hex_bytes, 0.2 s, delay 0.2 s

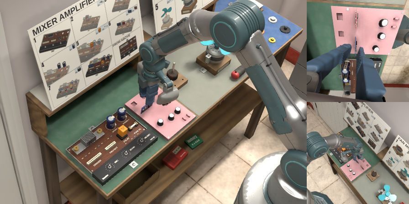R 98 1362 1123, 0 100 0, 54 -1 -84, 19. Base. Camera 1429, 6 77 63, 100 -8 0

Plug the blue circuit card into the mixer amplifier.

7FF7FD81A7FB81A713C93800800800
